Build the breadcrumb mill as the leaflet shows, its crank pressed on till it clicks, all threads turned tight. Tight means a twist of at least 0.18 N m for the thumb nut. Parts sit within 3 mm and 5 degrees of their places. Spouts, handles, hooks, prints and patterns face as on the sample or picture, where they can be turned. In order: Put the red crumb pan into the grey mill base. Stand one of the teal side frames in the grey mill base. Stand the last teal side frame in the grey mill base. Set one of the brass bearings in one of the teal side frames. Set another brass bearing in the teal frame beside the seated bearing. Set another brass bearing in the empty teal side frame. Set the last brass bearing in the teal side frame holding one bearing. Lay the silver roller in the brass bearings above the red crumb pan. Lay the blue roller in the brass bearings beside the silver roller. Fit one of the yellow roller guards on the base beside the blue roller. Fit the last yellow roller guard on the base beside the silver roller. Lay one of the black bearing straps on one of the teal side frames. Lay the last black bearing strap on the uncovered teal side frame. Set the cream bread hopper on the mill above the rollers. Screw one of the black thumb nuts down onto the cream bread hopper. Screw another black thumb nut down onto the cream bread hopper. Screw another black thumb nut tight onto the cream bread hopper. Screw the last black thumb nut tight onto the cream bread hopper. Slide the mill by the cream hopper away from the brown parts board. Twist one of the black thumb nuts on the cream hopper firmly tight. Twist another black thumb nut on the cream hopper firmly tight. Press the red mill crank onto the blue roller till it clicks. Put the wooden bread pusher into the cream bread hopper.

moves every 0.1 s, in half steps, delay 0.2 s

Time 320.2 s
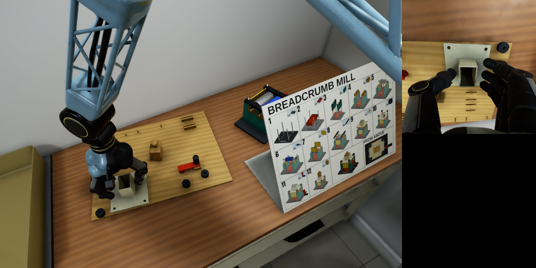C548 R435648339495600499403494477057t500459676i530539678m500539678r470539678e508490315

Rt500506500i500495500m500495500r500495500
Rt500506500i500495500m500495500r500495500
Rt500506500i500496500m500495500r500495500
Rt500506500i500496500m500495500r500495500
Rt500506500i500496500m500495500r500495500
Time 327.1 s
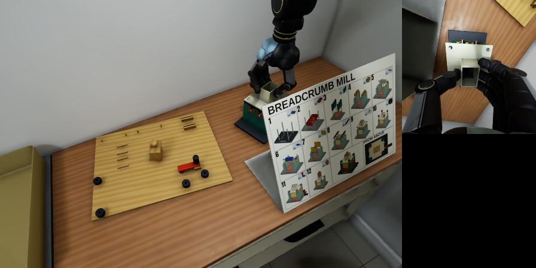C548 R554621407496600505433493574033t500472676i530528678m500528678r470527678e574463332

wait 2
Rt500510497i500494499m500494498r500493498
Rt500504499i500498499m500498499r500498499
R501500498t500499500i500501500m500501500r500501500
hold
Rt500499500i500501500m500501500r500501500
Rt500499500i500501500m500501500
Rt500497500i500503500m500503500r500503500
Rt500492500i500507500m500506500r500507500
Ri500506500m500505500r500506500
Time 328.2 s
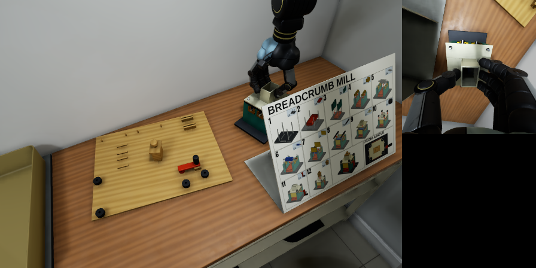C548 R554621407496600505433493574038t500470676i530530678m500530678r470529678e574463332

Rt500495500i500503500m500502500r500503500
hold
Ri500499500
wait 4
R500498500
R500494500
R500486500
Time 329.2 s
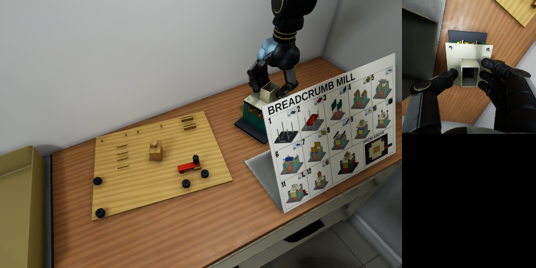C548 R554621407496600505433493574049t500463676i530535678m500535678r470535678e574463332

R500474500
R500464500
R500466500
R500472500
R500482500
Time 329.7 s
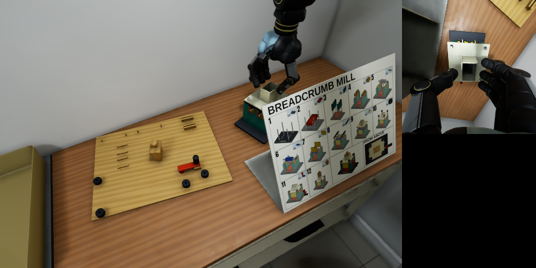C548 R554615407496600505433493574049t500463676i530535678m500535678r470535678e575460329

R500488500
R500494500
hold
hold
Ri500501500
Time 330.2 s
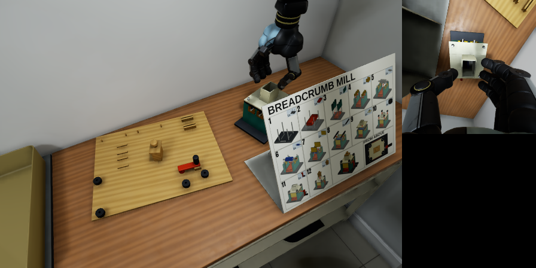C548 R554611407496600505433493574049t500463676i530535678m500535678r470535678e575458326

Rt500492503i500514503m500508502r500512502
Rt500474505i500541502m500526504r500537503
Rt500456503i500564494m500539503r500572490
Rt500452498i500572479m500547498r500569483
Rt500466495i500544483r500547481
Ri500523487r500521487
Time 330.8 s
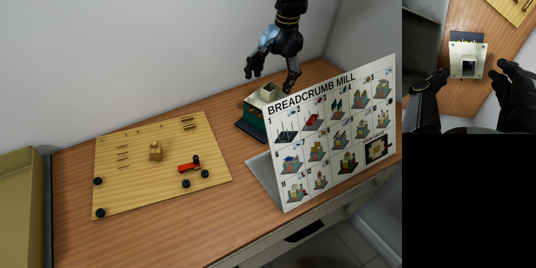C548 R554611407496600505433493574107t500434682i530584679m500564683r470585679e575458326

Rt500492497i500513490m500506498r500514490
hold
R500498500t500499499m500499499
R497492497500502500500t500504499m500495499
R490488489500506500500t500508500m500492500r500501499
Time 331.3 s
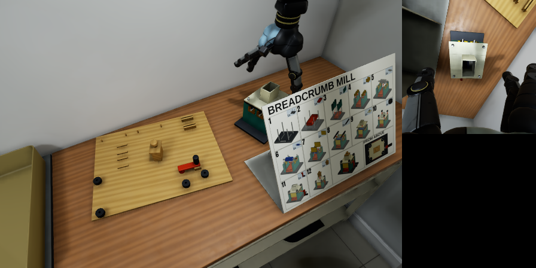C548 R554611407496600505433493574152t500408676i530624658m500590679r470623658e575458326

R473494473500516500500t500510500m500491500
R456508456500528500500t500510500m500490500
R439524440501538498500t500509499m500490499
R429536429499544497500t500507499m500489499
R422542424498546499500t500506499m500489500
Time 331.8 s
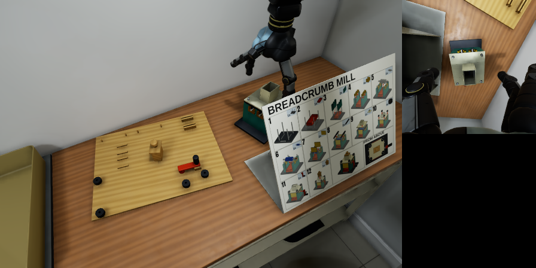C548 R547611400497600506445493583133t500420677i530625657m500577678r470624657e571456322

R422546424500546500500t500506499m500489500
R424546425500546500500t500507500m500489501
R423546422497548501500t500508500m500489500
R421548421497548501500t500509500m500488500
R421548421500548500500t500509500m500489500
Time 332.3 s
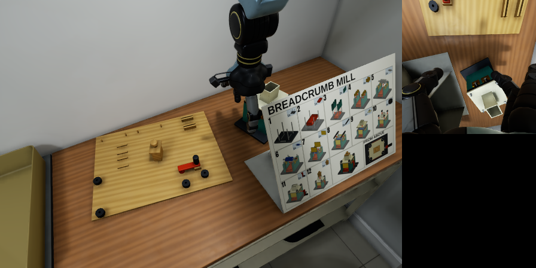C548 R527623380500600506486494599108t500429676i530625657m500560678r470624657e550458315

R421548421500548500500t500509500m500489500
R419548421499548502500t500509500m500489500
R427546426499544502500t500509500m500488500
R440542438497538501500t500509500m500488500
R455534454497528501500t500509500m500488500
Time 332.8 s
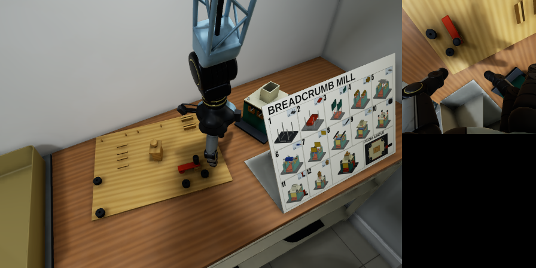C548 R505636359502600505532495595080t500441676i530625657m500544678r470624657e526465305

R469530471500518500500t500510500m500489500
R483524484500510500500t500511500m500495500
R492518492t500512500m500496500
R500510500t500512500
Rt500512500
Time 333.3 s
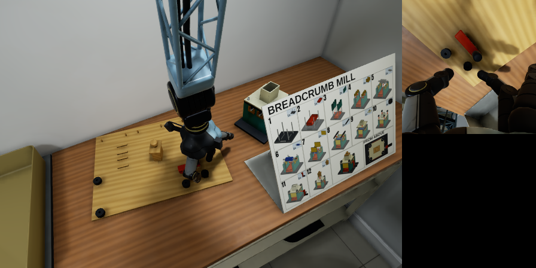C548 R496645349503600503550495586050t500456676i530625657m500529678r470624657e513472299

Rt500501499m500497499
Rt500505499i500498502m500491498r500497503
Rt500502500i500500499m500501500r500501500
Rt500504500
Rt500504500i500501499m500505501r500501499
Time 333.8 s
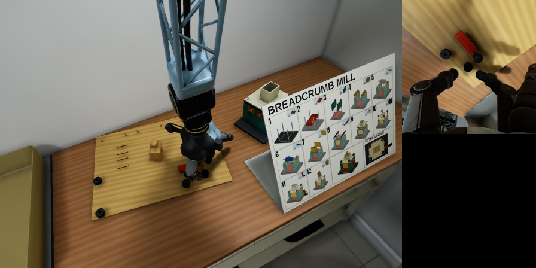C548 R496646349503600503550496587036t500464675i530624657m500524677r470624658e513472300

Rt500502499i500502498m500497499
Rt500506498i500500499m500488496r500497502
R500504500t500502500i500503497m500501500r500502498
R500514500502500501500t500503500i500503497m500498500r500502498
R501524503t500500501m500507502r500503497
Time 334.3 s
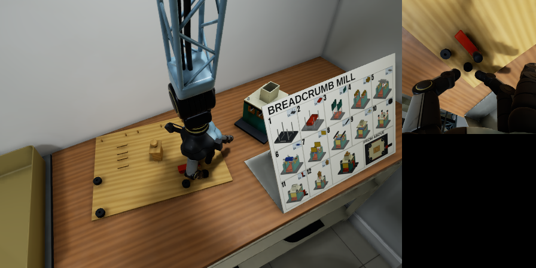C548 R496646349503600503550496587028t500470675i530619662m500521676r470620661e513472300

R502532501i500505496r500505496
R499530502499500502500t500499501m500504501
R500522500r500503497
R502512501i500504496r500504496
Rr500504496
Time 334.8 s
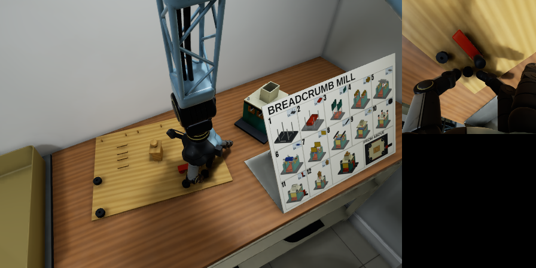C548 R496653350502600504550496586034t500470676i530622660m500527678r470622660e511477304

Ri500503497r500505496
Ri500504496
Ri500503497r500504496
R500500500i500503497r500501499
R500502500
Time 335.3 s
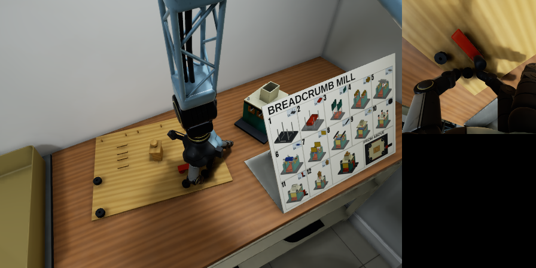C548 R496653350502600504550496587034t500470676i530621660m500527678r470624658e511478305

R500504500i500503497
R500506500
R500506500
R500500500i500503497
hold
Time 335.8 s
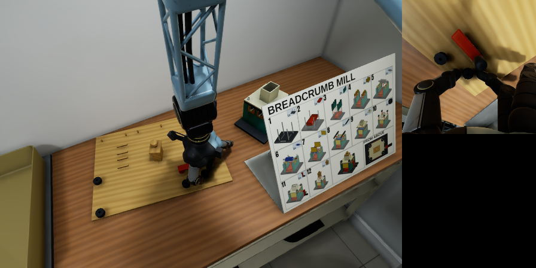C548 R496654349502600503550496587034t500470676i530620662m500527678r470625657e511478306

Ri500503497
Ri500503497
Ri500503497
Ri500503497
Rt500502500i500508493m500498500
Rt500505500m500496500
hold
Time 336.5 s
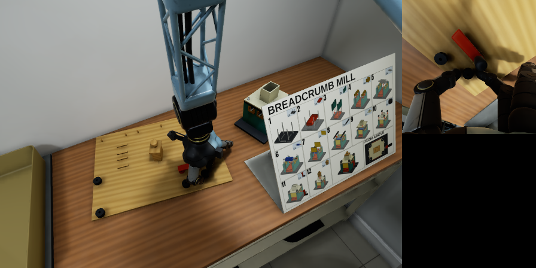C548 R496654349502600504550496587034t500470676i530616664m500527678r470625657e511478306

Rt500505500m500496500
Rt500505500m500496500
Rt500505500m500496500
Rt500505500m500496500
Rt500501499m500498499
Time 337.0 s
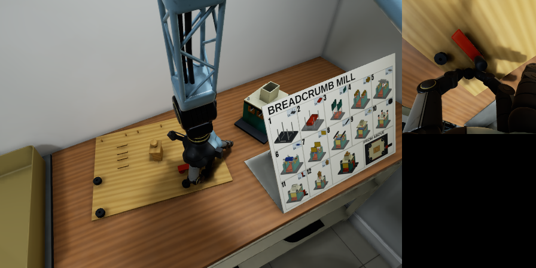C548 R496654349502600504550496587022t500476676i530622660m500522678r470625657e511478306

Rt500504498i500501499m500492497r500497503
Rt500507497i500497503m500487495r500493506
Rt500509497i500493506m500486495r500493506
Ri500491507m500486495r500492506
Rt500509497i500491507r500492506
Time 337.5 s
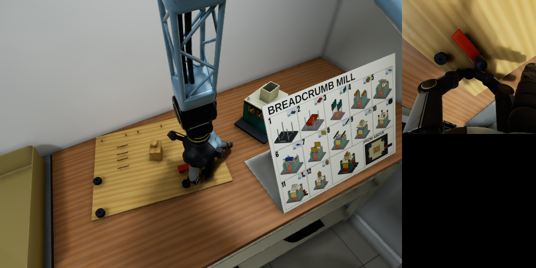C548 R496654349502600504550496586019t500477675i530620661m500520677r470621661e511478306

Ri500493505r500492506
Rr500492505
R500496500i500497502r500492505
R500488500i500497502r500493504
R504474502500502500500r500492504
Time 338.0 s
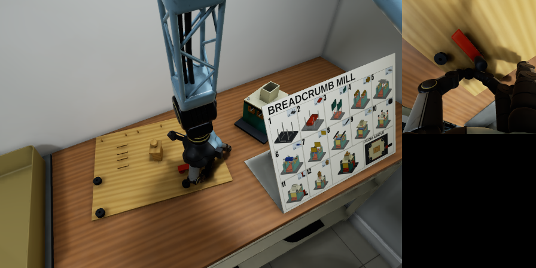C548 R496654349502600504550496586019t500478675i530609669m500520677r470609669e511478306

R510458507500504500500
R523446517500508500500r500494503
R544436530500516500500r500494503
R561430545500522500500
R573426556498528499500
